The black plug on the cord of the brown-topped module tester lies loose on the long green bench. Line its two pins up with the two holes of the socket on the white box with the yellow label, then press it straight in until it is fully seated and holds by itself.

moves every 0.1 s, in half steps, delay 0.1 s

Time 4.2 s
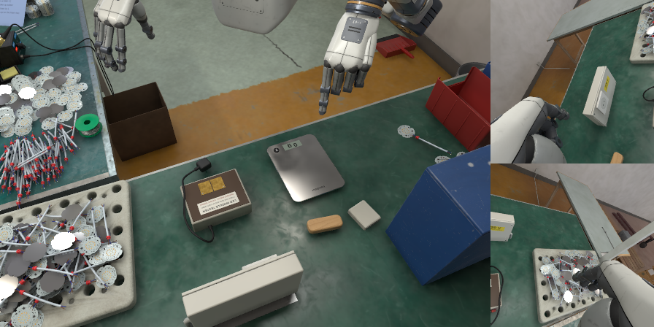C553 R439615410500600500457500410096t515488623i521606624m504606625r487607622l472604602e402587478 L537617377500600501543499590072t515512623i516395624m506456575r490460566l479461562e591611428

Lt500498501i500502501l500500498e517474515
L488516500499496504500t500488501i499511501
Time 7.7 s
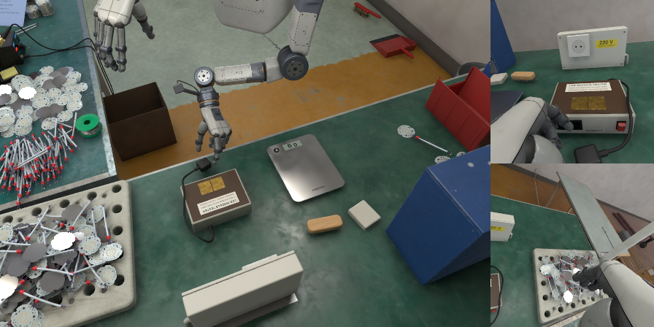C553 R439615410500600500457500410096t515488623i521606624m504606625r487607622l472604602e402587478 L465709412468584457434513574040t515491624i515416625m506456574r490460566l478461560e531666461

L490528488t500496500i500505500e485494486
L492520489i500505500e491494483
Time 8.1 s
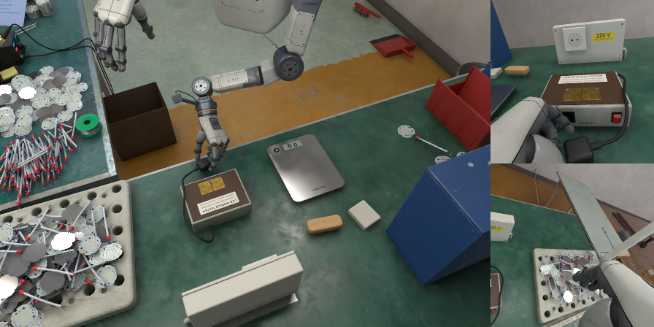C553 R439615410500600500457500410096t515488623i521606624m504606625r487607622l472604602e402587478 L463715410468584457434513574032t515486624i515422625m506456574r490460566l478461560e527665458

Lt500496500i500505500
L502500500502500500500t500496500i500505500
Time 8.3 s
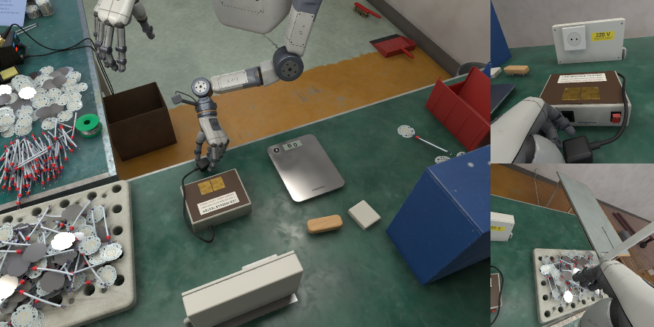C553 R439615410500600500457500410096t515488623i521606624m504606625r487607622l472604602e402587478 L463715410468584457434513574029t515484624i515425626m506456574r490460566l478461560e527665458

Lt500496500i500506500
L500500500t500496500i500506500
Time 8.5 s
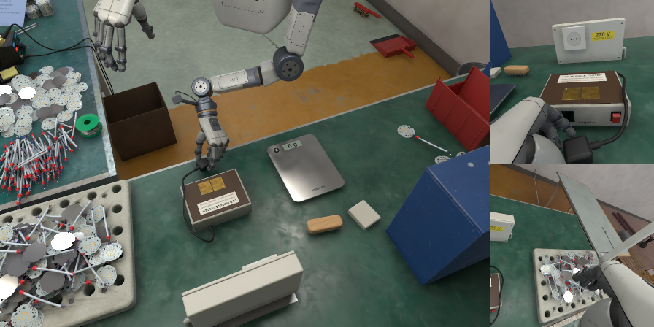C553 R439615410500600500457500410096t515488623i521606624m504606625r487607622l472604602e402587478 L463715410468584457434513574025t515482624i515428626m506457574r490460566l478461560e528665458

Lt500496500i500506500
Lt500496500i500506500
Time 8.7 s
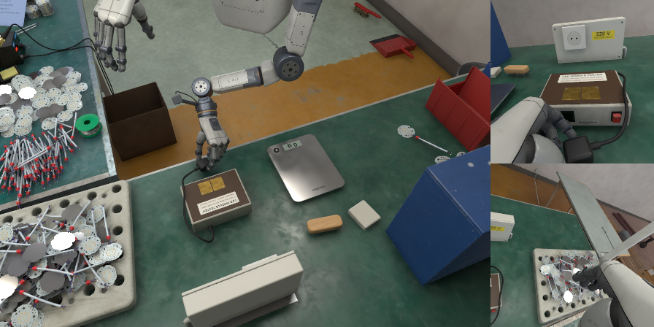C553 R439615410500600500457500410096t515488623i521606624m504606625r487607622l472604602e402587478 L463716410468585458434512574021t515479624i515432626m506457574r490460566l478461560e528665458

Lt500490498i501511497l501500499
Lt502472492i504527490m500500497r500500497l501500497
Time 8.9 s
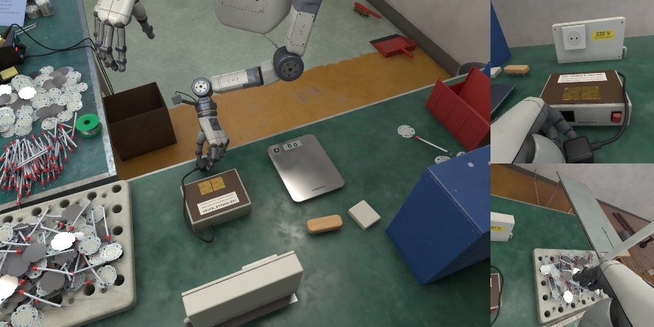C553 R439615410500600500457500410096t515488623i521606624m504606625r487607622l472604602e402587478 L463715410468585457434512574020t515479625i515433626m506457574r490460566l478461560e528665458

Lt505458482i508540479
Lt505456480i508540477m500500497r500500497
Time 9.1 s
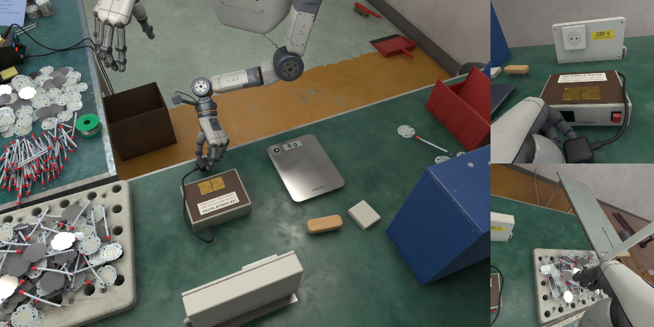C553 R439615410500600500457500410096t515488623i521606624m504606625r487607622l472604602e402587478 L463716410468585457434512574018t515478624i515434625m506457574r490460565l479461559e528665458

L500478500499502496500t505455479i509542476m500500497r500500497l501500497
L500448500497506492500t505456480m500500497r500500497
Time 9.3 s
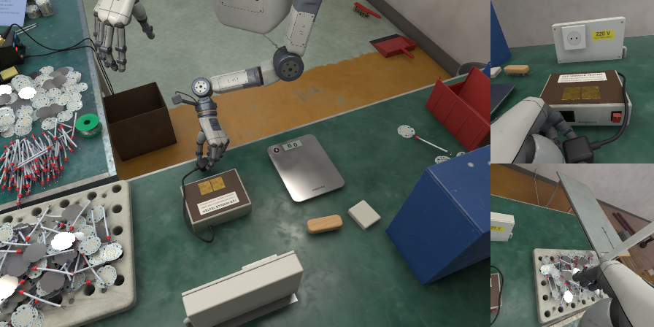C553 R439615410500600500457500410096t515488623i521606624m504606625r487607622l472604602e402587478 L463716410468585458434512574016t515477624i515435625m506456571r490460563l479461557e528665458

L503430491495512485500m500500497r500500497
L504432479494518477500t505458481i509545476m500500497r500500497l500500498
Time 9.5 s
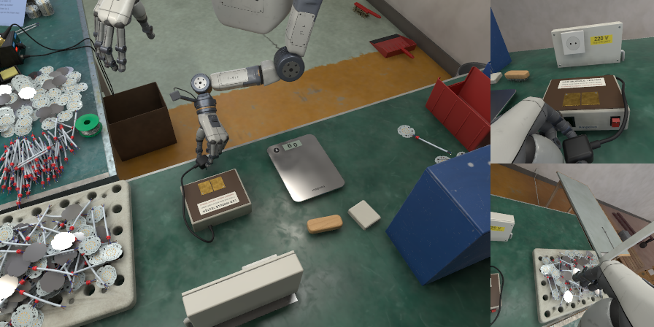C553 R439615410500600500457500410096t515488623i521606624m504606625r487607622l472604602e402587478 L463710410469585457436515576016t515475624i515433625m506456569r490460561l479461555e529665458

L507444468493522471500
L510460464493524471500m500500497r500499497l500499498e514486455
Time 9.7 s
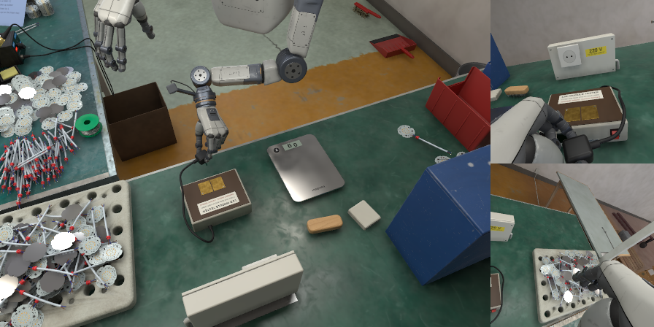C553 R439615410500600500457500410096t515488623i521606624m504606625r487607622l472604602e402587478 L464703408473587458443521579016t515475624i515433625m506456568r490460560l479461554e530665455

L509468462493524471500
L511470459493522471500m500500497l500499498
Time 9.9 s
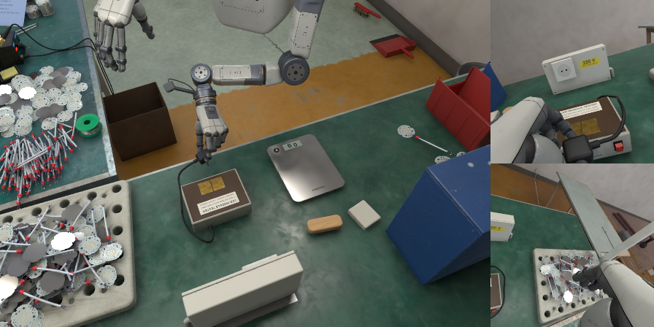C553 R439615410500600500457500410096t515488623i521606624m504606625r487607622l472604602e402587478 L465698404480588457453529583016t515475624i515433625m506456566r490460558l479461553e531664450

L511470461493522471500
L511468461493522471500m500499498r499499499l500499499
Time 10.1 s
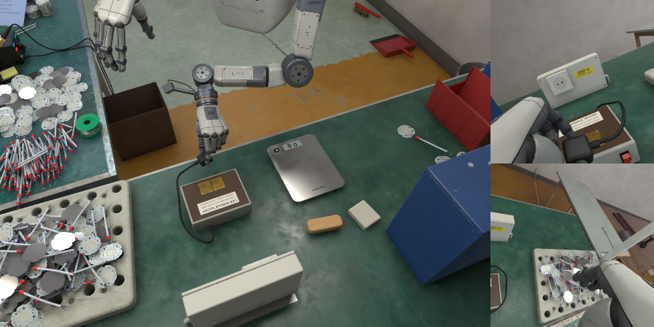C553 R439615410500600500457500410096t515488623i521606624m504606625r487607622l472604602e402587478 L466695400486589457464536586016t515475624i515433625m506456565r491460557l479460552e533662446

L510470464493522471500
L509470462493524471500
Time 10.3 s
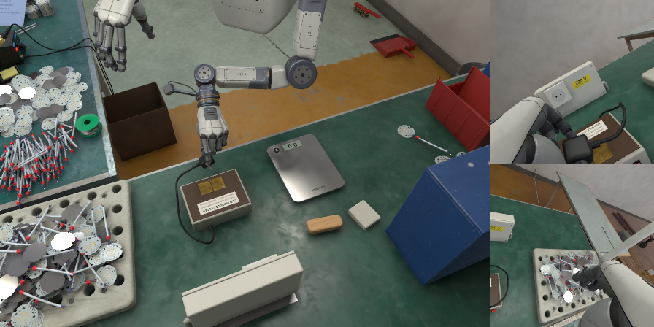C553 R439615410500600500457500410096t515488623i521606624m504606625r487607622l472604602e402587478 L468692395492589455476542588016t515475624i515433625m506456563r490459557l479460551e535660442

L512470463493524473500r500498499l500499500
L512470463491522473500
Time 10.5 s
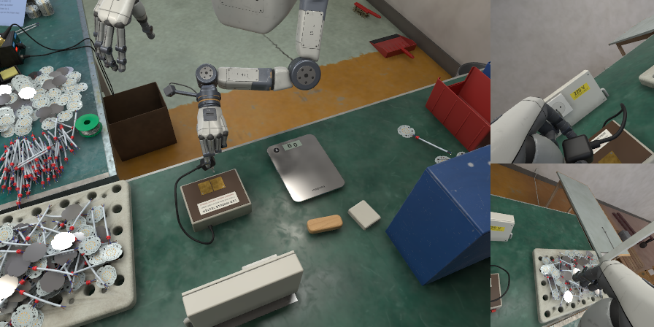C553 R439615410500600500457500410096t515488623i521606624m504606625r487607622l472604602e402587478 L469688391498588453489546588016t515475624i515433625m506455563r490459557l478459551e536658438

L511470461491522471500
L511472461493522471500e520472462
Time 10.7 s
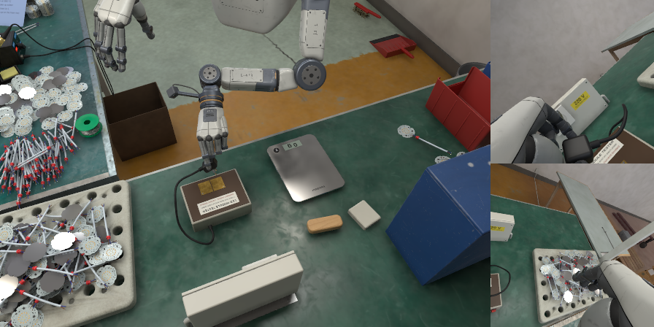C553 R439615410500600500457500410096t515488623i521606624m504606625r487607622l472604602e402587478 L471685387503587451502549587016t515475624i515433625m506455563r490458556l478458551e539656434

L511476461493522471500e522470462
L511482461493522471500
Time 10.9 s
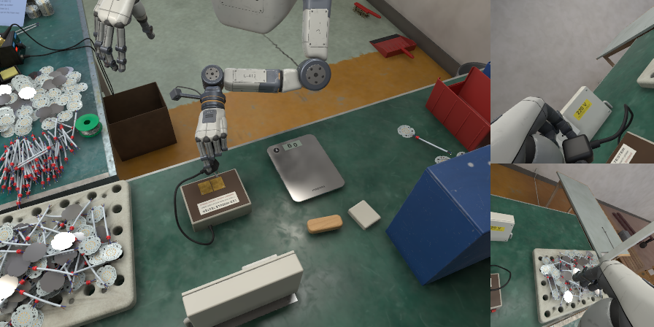C553 R439615410500600500457500410096t515488623i521606624m504606625r487607622l472604602e402587478 L472682383508585448515551585016t515475624i515433625m506455563r490457556l478458551e541653430

L515490459493522471500
L514498455493524471500
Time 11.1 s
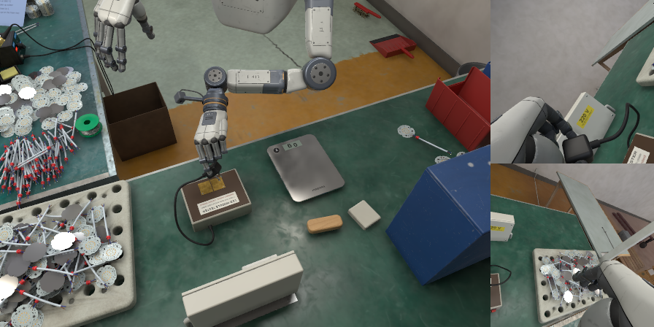C553 R439615410500600500457500410096t515488623i521606624m504606625r487607622l472604602e402587478 L474680377514582444530550581016t515475624i515433625m506455563r490457556l478458551e545649426

L516506452493524471500
L518514452493522471500
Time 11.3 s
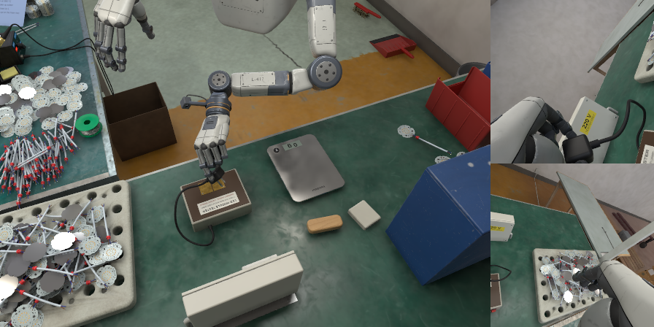C553 R439615410500600500457500410096t515488623i521606624m504606625r487607622l472604602e402587478 L476680372518578440543548576016t515475624i515433625m506455563r490457556l478458551e547646423

L518522452493522473500
L517526448493522471500
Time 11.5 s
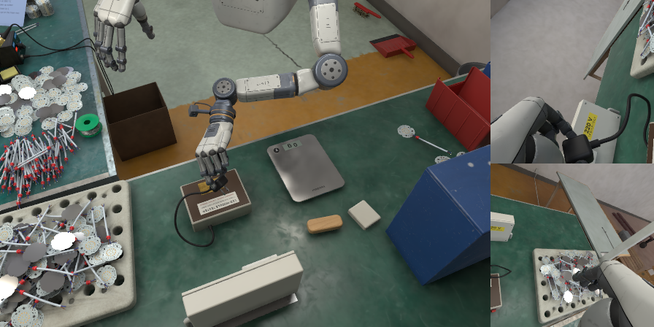C553 R439615410500600500457500410096t515488623i521606624m504606625r487607622l472604602e402587478 L477681368520575438552546572016t515475624i515433625m506455563r490457556l478458551e548645423

L517528448493524471500
L517526448493524473500
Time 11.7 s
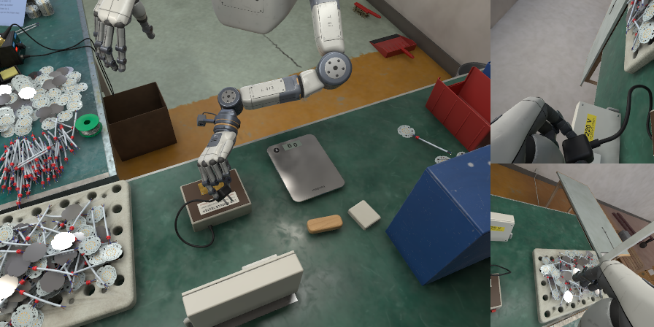C553 R439615410500600500457500410096t515488623i521606624m504606625r487607622l472604602e402587478 L479684362523571434563541566016t515475624i515433625m506455563r490457556l478458551e550643421

L519526448493522471500
L520526450493522471500
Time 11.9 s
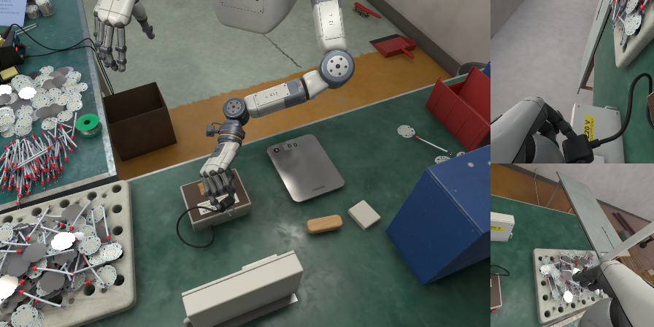C553 R439615410500600500457500410096t515488623i521606624m504606625r487607622l472604602e402587478 L481686356524567430573536559016t515475624i515433625m506455563r490457556l478458551e551641420

L518526450493522473500
L518526450493522473500e492482487
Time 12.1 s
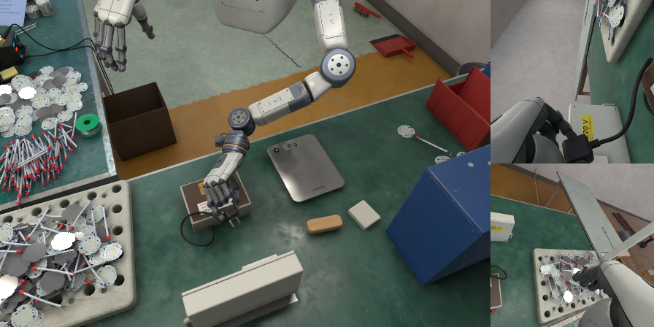C553 R439615410500600500457500410096t515488623i521606624m504606625r487607622l472604602e402587478 L483689351526562426581528552016t515475624i515433625m506455563r490457556l478458551e551640419

L518528452493522473500
L516526452493522473500
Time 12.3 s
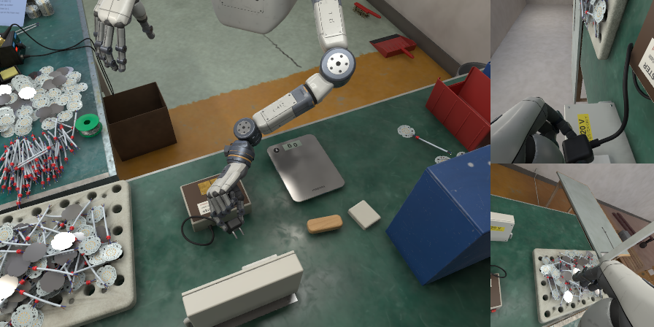C553 R439615410500600500457500410096t515488623i521606624m504606625r487607622l472604602e402587478 L485692345526557422587520544016t516475624i515433625m506455563r490457556l478458551e550638417

L513520461494518477500
L513514471495514483500
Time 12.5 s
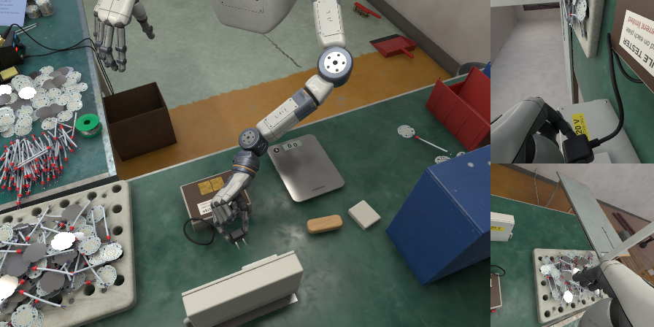C553 R439615410500600500457500410096t515488623i521606624m504606625r487607622l472604602e402587478 L487695340525553419593512536016t516475624i515433625m506455563r490457556l478458551e549637417

L507508484
L503504493500502498500
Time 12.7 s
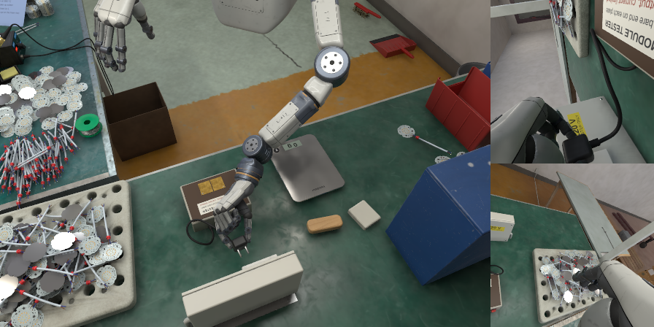C553 R439615410500600500457500410096t515488623i521606624m504606625r487607622l472604602e402587478 L488696336524550416595506531016t516475624i515433625m506455563r490457556l478458551e547637416

L500500498
hold
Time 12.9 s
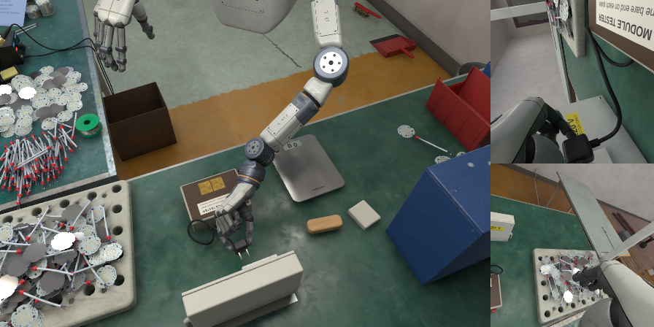C553 R439615410500600500457500410096t515488623i521606624m504606625r487607622l472604602e402587478 L489697335523549416595505530016t516475624i515433625m506455563r490457556l478458551e547637416

hold
hold
L510504498495504497500
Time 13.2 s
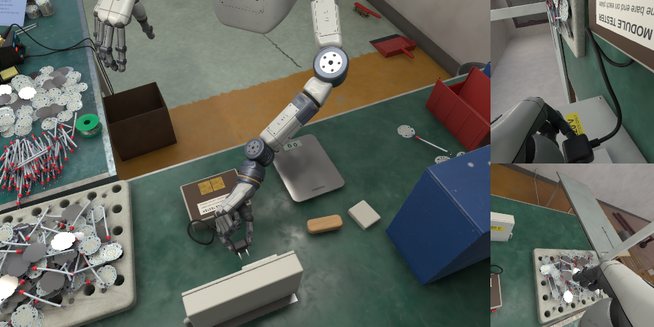C553 R439615410500600500457500410096t515488623i521606624m504606625r487607622l472604602e402587478 L489697335523549416595505530016t516475624i515433625m506455563r490457556l478458551e547637416

L520510498491508495500t503458481i509545475
L528512497491510495500
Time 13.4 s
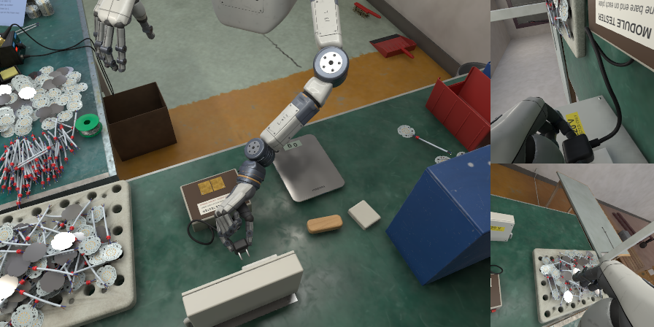C553 R439615410500600500457500410096t515488623i521606624m504606625r487607622l472604602e402587478 L489697335523548415596505528016t516475624i515433625m506455563r490457556l478458551e547637416

L526512497491512495500
L522510498493510495500
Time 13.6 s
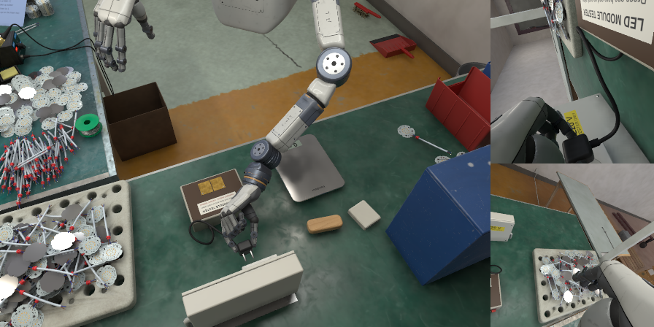C553 R439615410500600500457500410096t515488623i521606624m504606625r487607622l472604602e402587478 L492698335520545413597504524016t516475624i515433625m506455563r490457556l478458551e549638417

L518510499495508497500
L510506498
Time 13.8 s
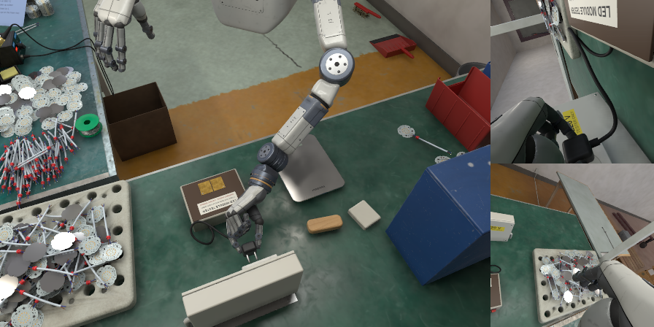C553 R439615410500600500457500410096t515488623i521606624m504606625r487607622l472604602e402587478 L494699334517542411598503520016t515475624i515433625m506455563r490457556l478458551e551639418

L504502499498502498500
L500500500
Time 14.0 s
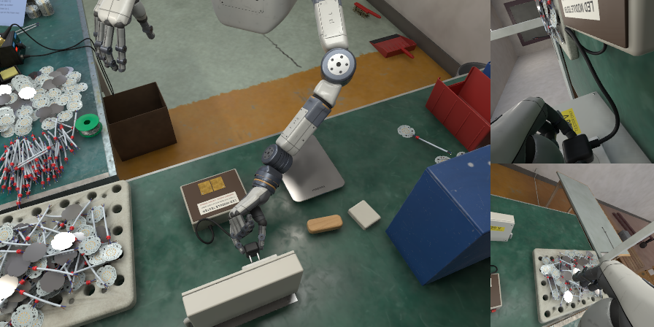C553 R439615410500600500457500410096t515488623i521606624m504606625r487607622l472604602e402587478 L495700334515541410598503518016t515475624i515433625m506455563r490457556l478458551e552639419

hold
L500500500500498500500
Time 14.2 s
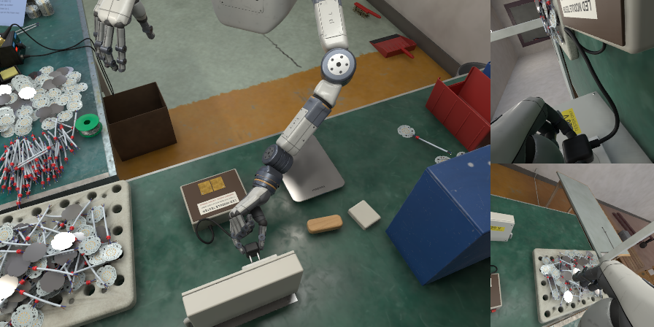C553 R439615410500600500457500410096t515488623i521606624m504606625r487607622l472604602e402587478 L496700334515541410598503518016t515475624i515433625m506455563r490457556l478458551e552639419

L500500498497494505500
L501500496495492507500
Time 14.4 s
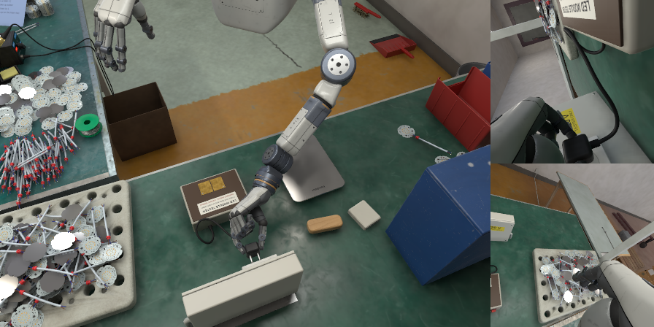C553 R439615410500600500457500410096t515488623i521606624m504606625r487607622l472604602e402587478 L496700334516541410598503518016t515475624i515433625m506455563r490457556l478458551e552640419

L503502493497494505500
L504500489
